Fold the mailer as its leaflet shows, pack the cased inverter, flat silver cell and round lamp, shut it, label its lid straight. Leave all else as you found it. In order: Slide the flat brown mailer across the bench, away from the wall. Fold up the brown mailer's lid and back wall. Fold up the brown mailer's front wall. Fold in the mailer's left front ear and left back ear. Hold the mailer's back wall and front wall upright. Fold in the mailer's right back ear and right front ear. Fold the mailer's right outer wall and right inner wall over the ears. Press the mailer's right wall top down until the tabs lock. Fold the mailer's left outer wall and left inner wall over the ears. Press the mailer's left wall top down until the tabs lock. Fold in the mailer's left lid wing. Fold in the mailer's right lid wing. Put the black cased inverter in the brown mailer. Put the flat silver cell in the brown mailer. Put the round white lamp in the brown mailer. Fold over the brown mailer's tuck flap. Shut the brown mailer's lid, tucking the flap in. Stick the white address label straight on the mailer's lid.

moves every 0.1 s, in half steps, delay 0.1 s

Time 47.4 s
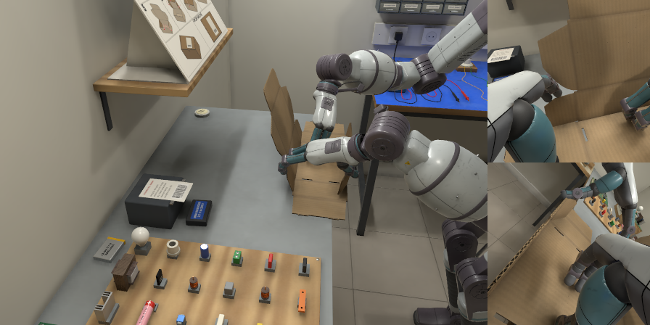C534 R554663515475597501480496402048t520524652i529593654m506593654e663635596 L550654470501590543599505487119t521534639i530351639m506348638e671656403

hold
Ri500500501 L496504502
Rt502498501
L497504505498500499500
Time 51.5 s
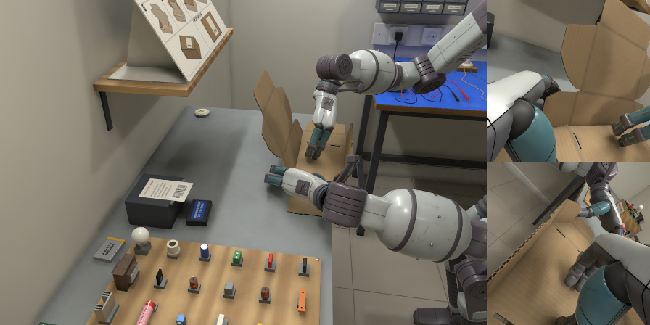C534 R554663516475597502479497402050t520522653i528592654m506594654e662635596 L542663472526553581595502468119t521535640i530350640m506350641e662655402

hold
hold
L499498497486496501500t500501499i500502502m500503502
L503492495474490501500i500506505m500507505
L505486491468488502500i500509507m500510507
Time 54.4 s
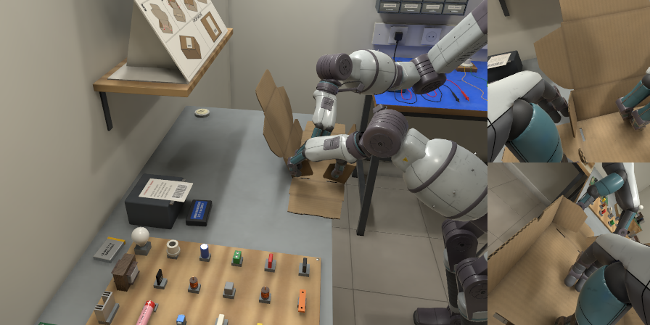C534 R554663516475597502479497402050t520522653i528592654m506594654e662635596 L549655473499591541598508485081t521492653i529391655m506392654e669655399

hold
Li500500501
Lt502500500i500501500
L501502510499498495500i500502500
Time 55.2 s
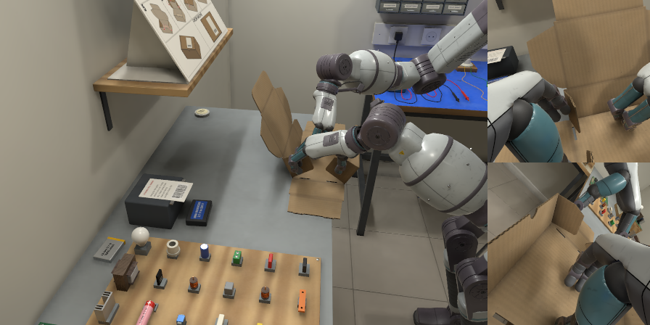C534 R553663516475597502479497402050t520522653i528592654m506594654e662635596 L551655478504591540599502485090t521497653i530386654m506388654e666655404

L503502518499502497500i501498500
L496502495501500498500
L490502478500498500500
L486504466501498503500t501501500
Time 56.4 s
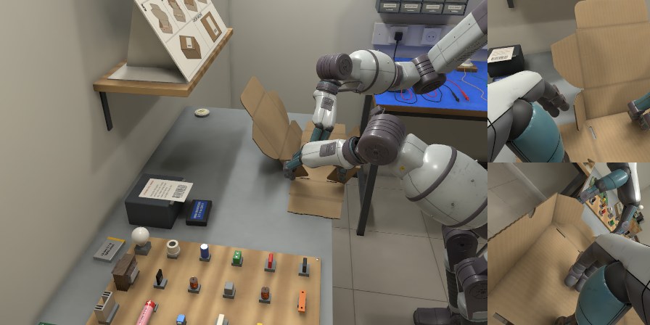C534 R554663516475597502479497402050t520522653i528592654m506594654e663635596 L547653465508586550598501482113t521509653i530376655m506375654e665653393

L492508502521504489500t500512495i500489495m500489497
L491512504523504488500t500512494i500489494m500489495
L489516507523504488500t500513493i500488493m500489493
L487520511522506490500t499510493i500488492m500489492
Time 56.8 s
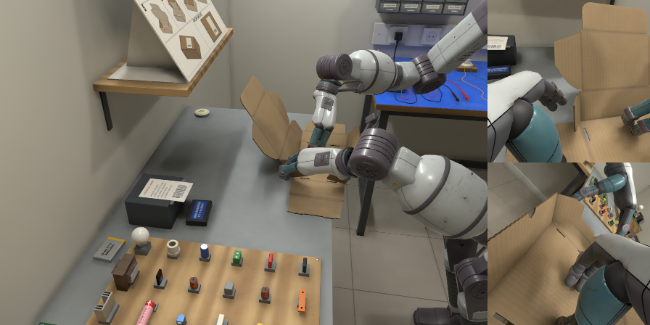C534 R554663516475597502479497402050t520522653i528592654m506594654e663635596 L547654466515578561598497479119t522521648i530364650m506363651e665653394

L484524514520506494500t499511493i500488491m500489491e494506522
L482526515521506496500t499508495m500492494
L482528517521508496500t500505497
L483526516521508496500
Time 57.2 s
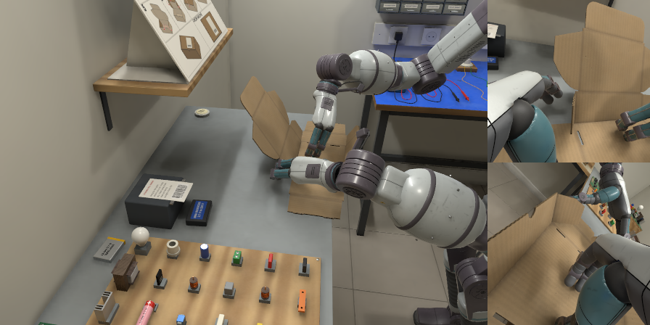C534 R554663516475597502479497402050t520522653i528592654m506594654e663636596 L544658469522567571596497474119t521533640i530351640m506351641e664654397

L482526515522508499500
L483526513523508500500
L484526514521510501500
L488520512516506500500
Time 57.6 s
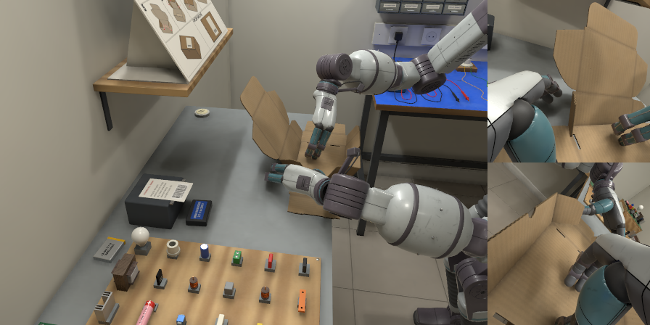C534 R554663516475597502479497402050t520522653i528592654m506594654e662636596 L542662473527555579594501467119t521533640i530350640m506350641e661654401

hold
hold
hold
hold
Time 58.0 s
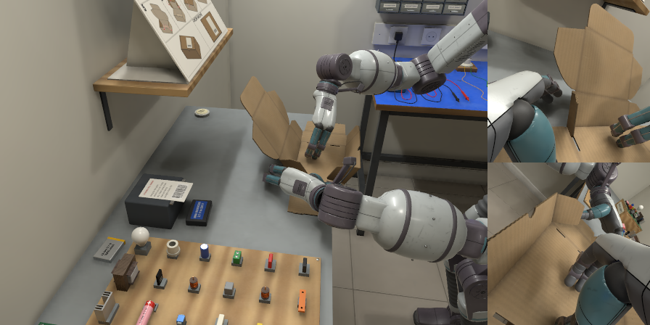C534 R554663516475597502479497402050t520522653i528592654m506594654e662636596 L541663474528551581594503466119t521533640i530350640m506350641e660655403

L503502518502510501500
L509502536503518499500
L508500540502522501500
L506500532504520500500
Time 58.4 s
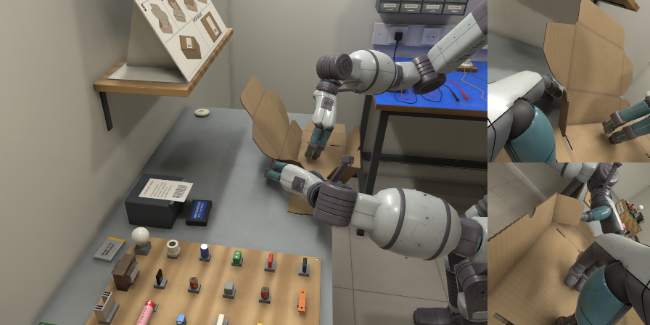C534 R554663516475597502479497402050t520522653i528592654m506594654e662636596 L543663479536550579590504457119t521533640i529350640m506350641e656654404

L516500517515514498500
L526498507528506496500e525506506
L533500499531500495500i503500501e537504492
L528504496528498496500e535504496
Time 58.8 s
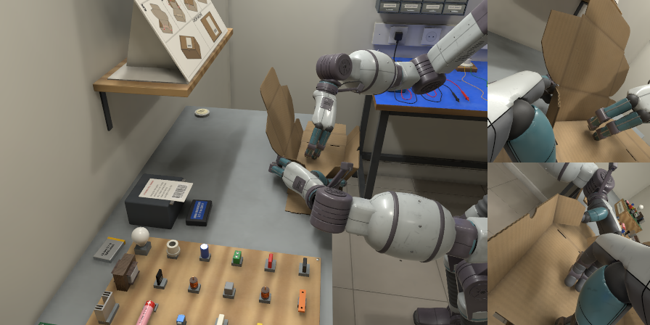C534 R553663516475597502479497402051t520522653i528592654m506594654e662635596 L548662481540536584588510453119t520534640i529350639m506350641e659655404

L525508497516496505500e539506505
L523512500503494514500e545508506
L518510509495486516500e553506494
L514508516494480510500i500502501e555502482
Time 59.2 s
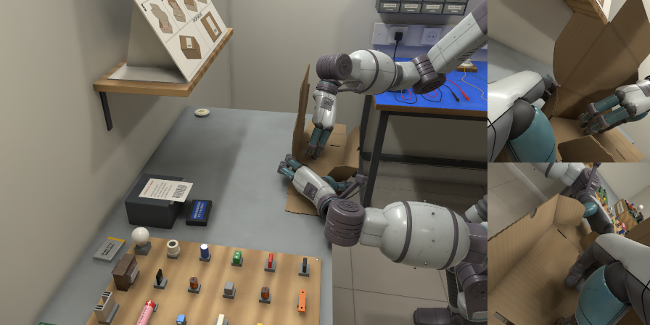C534 R553663516475597502479497402051t520522653i528592654m506594654e663635596 L552663481535533587589518457119t520534640i530349639m506350641e665656405

L511504516499478502500e551502489
L510498515502482492500i501505503e541502502
L506492513509490482500e523498493
L502488508511494474500i501506503e504496486
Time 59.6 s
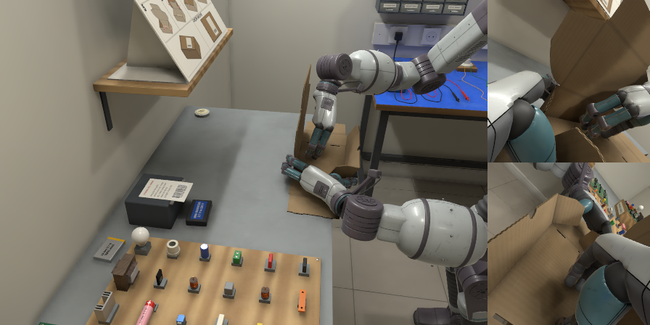C534 R554663515475597502479497402051t519521653i529592654m506594654e662636596 L554662483523533591594516470119t520535639i530347638m506350641e675656403

L497486505508498472500t502499501i501506503
L497484505502498473500t503500500i500503502m500501501
L497488505499498483500i499500500m500505504
Lm500508507
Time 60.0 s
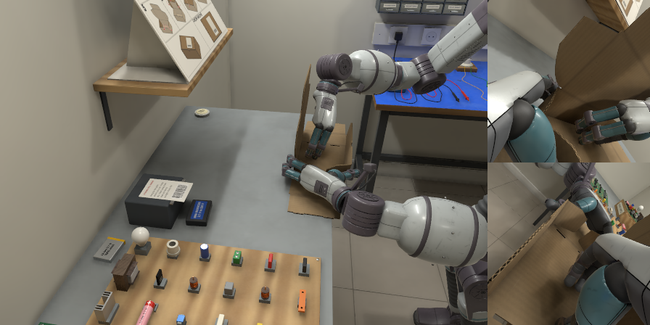C534 R554663515475597502479497402051t519521653i529592654m506594654e663635596 L554659484527524593596501472119t519537638i530351641m506350641e675655400

L496502502499500497500m500510508
Lt502495503i500504502m500499498
hold
R499526502 Lt500492505i500506504m500499497
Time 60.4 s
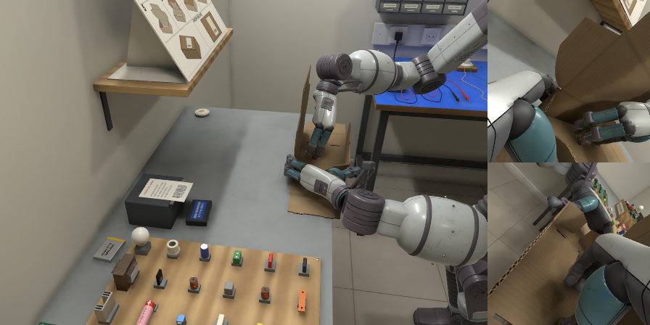C534 R554663515475597502479497402051t519521653i529592654m506594654e663635596 L554658484527524593596499472119t521535639i530352641m506354644e674655399

R499504502 Lt500495503i500504502
R501480503 Li500503502
R510454506492506498500 Lt500499500
R521438515488514497500i501501500e523498512 Lt499500500i500502501
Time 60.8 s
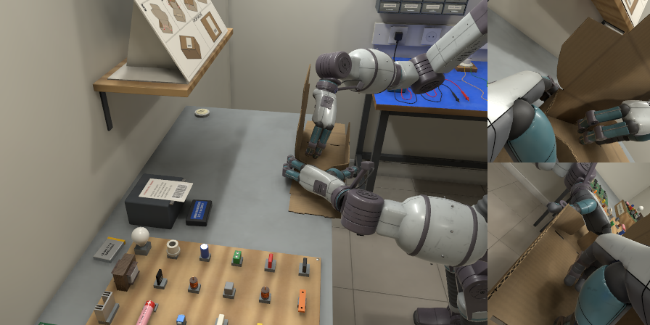C534 R554660516476597501479496402051t521522653i529593655m506594654e662635596 L553659484527524593596499472119t521530642i530355643m506355644e674655399

R536442526479528492500t500499500 Lt499499501i500503502m500501501
R543452538471538490500i500501500 Lt500497501i500503502m500502501
R544462550468544487500 L502502501t500496502i500503502m500503502
R543474556466548486500 Lt500495502i500504502m500503502
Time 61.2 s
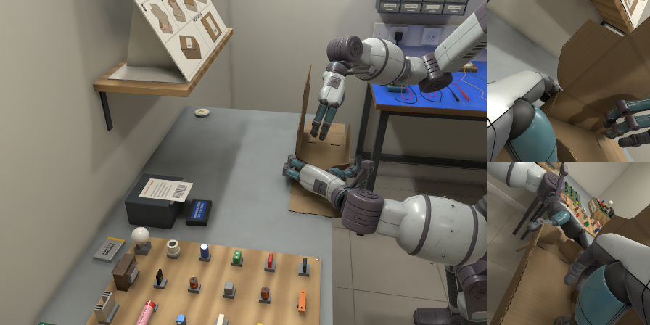C534 R561648521480597490459482411052t521522653i530594655m506594654e671636600 L554658484527524593596499473119t520530642i530357644m506356645e674655399

R543486561468550487500e614514501 Lt500494503i500505503m500503502
R540496564468550490500e619516488 Lt500493503i500505503m500503502
R536506568471550490500e617514480 Lt500493503i500505503
R528514569472550488500e604514472 Lt500493503i500506503m500503502
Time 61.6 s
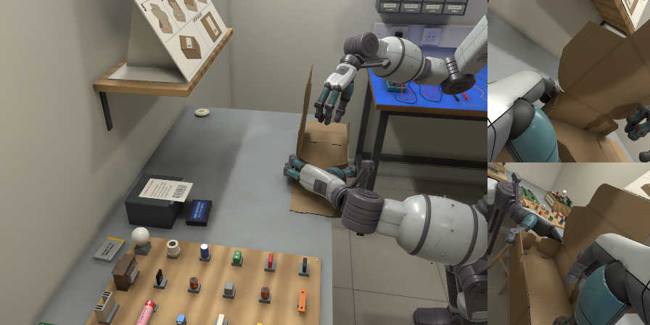C534 R570645535482594472427468440052t521522653i530594655m506594654e699639600 L554658484527524593596499473119t520525645i530360646m506360648e674655399

R518520560471550482500 Lt500493502i500507503m500504501
R507524551470548477500 Lt499492503i500508503m500504501
R497522543467548473500 Lt499491503i499509503m500504501
R493522538466546472500 Lt498491503i499509503
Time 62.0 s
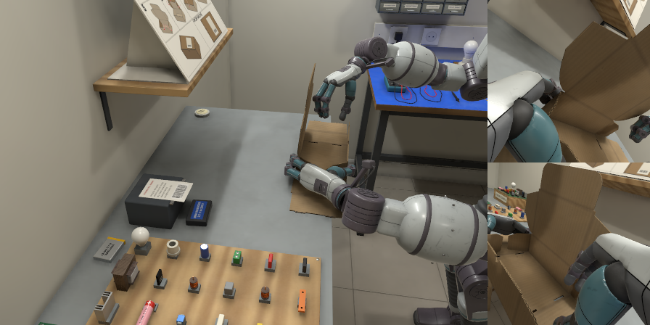C534 R572648545483590460409470471052t521522653i530594655m506594654e710641594 L554658484527524593596499473119t521522646i531362647m506362649e674655399

R492524533467544470500 Lt498490503i499509503m500505502
R489524530467544470500e501528440 Lt498490503i498509504
R485524528465544469500 Lt497490503m500506502
R485522521467540470500 Lt497489503i498509504m500507502
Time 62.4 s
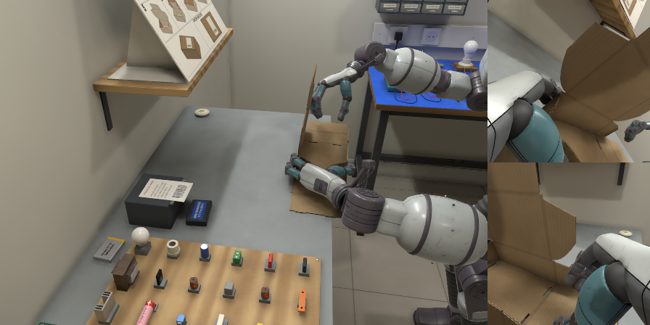C534 R570652551486579440401490511052t521522653i530594655m506594654e712648580 L554658484527525593596499472119t522520647i531363648m506363650e674655399

R489516514479526480500 Li498510504
Lt496489503i498510503
Lt496492502i498508503
Lt495495501i498506502m500505501
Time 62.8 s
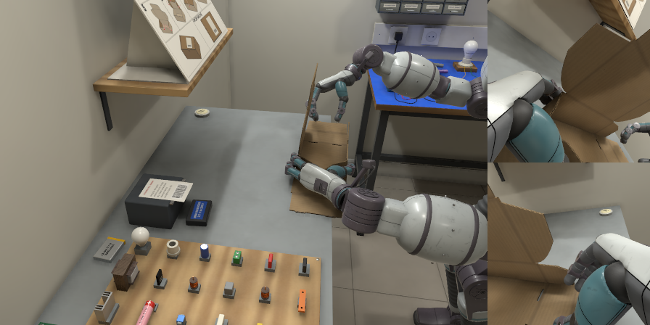C534 R569653553485574435403501523052t521522653i530594655m506594654e711650576 L554658484527525593596500472119t522521647i532363648m506363650e674655399

Lt496496500i498504501
Li498504501m500504501
Lt497497500m500503501
R500500500 Lt496496501i498505502m500504501
Lt496494502i498507503m500506502
